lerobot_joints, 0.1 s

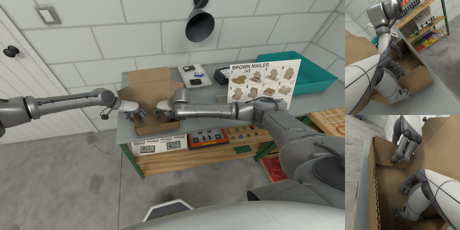R joints 47 42 -70 102 42 -46 27, 622 -73 798, 1 -1 -100, 65 76 0, 45, tips 13 18 134, 25 80 134, 7 79 135, -11 45 65. L joints 69 46 -86 93 112 -34 -48, 615 67 830, 0 -10 -99, -1 99 -10, 24, tips 15 -27 133, 25 -67 133, 7 -68 132, -11 -46 70. Torso joints 749. Base. Head -13 51. Camera 126 -18 1442, 61 -14 -78, -23 -97 0
{"right_j1.pos": 47.1, "right_j2.pos": 41.6, "right_j3.pos": -70.2, "right_j4.pos": 102.0, "right_j5.pos": 42.2, "right_j6.pos": -46.4, "right_j7.pos": 26.5, "right_grip.pos": 44, "right_thumb_x.pos": 13.3, "right_thumb_y.pos": 18.1, "right_thumb_z.pos": 133.5, "right_index_x.pos": 25.2, "right_index_y.pos": 80.3, "right_index_z.pos": 134.4, "right_middle_x.pos": 6.8, "right_middle_y.pos": 78.6, "right_middle_z.pos": 134.7, "right_ring_x.pos": -11.1, "right_ring_y.pos": 44.6, "right_ring_z.pos": 64.8, "left_j1.pos": 69.0, "left_j2.pos": 45.6, "left_j3.pos": -86.3, "left_j4.pos": 93.0, "left_j5.pos": 111.5, "left_j6.pos": -33.8, "left_j7.pos": -47.9, "left_grip.pos": 23, "left_thumb_x.pos": 14.8, "left_thumb_y.pos": -27.4, "left_thumb_z.pos": 133.4, "left_index_x.pos": 24.7, "left_index_y.pos": -67.3, "left_index_z.pos": 133.1, "left_middle_x.pos": 6.5, "left_middle_y.pos": -68.1, "left_middle_z.pos": 132.2, "left_ring_x.pos": -10.9, "left_ring_y.pos": -46.3, "left_ring_z.pos": 70.0, "t1.pos": 749.2, "forward.pos": 0.0, "left.pos": 0.0, "turn_left.pos": 0.0, "pan.pos": -13.1, "tilt.pos": 51.0}

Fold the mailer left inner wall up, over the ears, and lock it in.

{"right_j1.pos": 46.0, "right_j2.pos": 41.1, "right_j3.pos": -70.6, "right_j4.pos": 100.5, "right_j5.pos": 41.5, "right_j6.pos": -44.9, "right_j7.pos": 25.8, "right_grip.pos": 29, "right_thumb_x.pos": 13.2, "right_thumb_y.pos": 23.7, "right_thumb_z.pos": 133.6, "right_index_x.pos": 25.1, "right_index_y.pos": 79.0, "right_index_z.pos": 134.6, "right_middle_x.pos": 6.7, "right_middle_y.pos": 79.0, "right_middle_z.pos": 135.1, "right_ring_x.pos": -11.1, "right_ring_y.pos": 44.6, "right_ring_z.pos": 64.9, "left_j1.pos": 68.4, "left_j2.pos": 46.0, "left_j3.pos": -85.4, "left_j4.pos": 92.6, "left_j5.pos": 112.5, "left_j6.pos": -34.1, "left_j7.pos": -48.7, "left_grip.pos": 6, "left_thumb_x.pos": 17.7, "left_thumb_y.pos": -59.5, "left_thumb_z.pos": 122.5, "left_index_x.pos": 23.9, "left_index_y.pos": -60.7, "left_index_z.pos": 131.6, "left_middle_x.pos": 6.4, "left_middle_y.pos": -60.6, "left_middle_z.pos": 129.9, "left_ring_x.pos": -10.8, "left_ring_y.pos": -45.4, "left_ring_z.pos": 67.4, "t1.pos": 748.3, "forward.pos": 0.0, "left.pos": 0.1, "turn_left.pos": 0.0, "pan.pos": -13.0, "tilt.pos": 51.0}
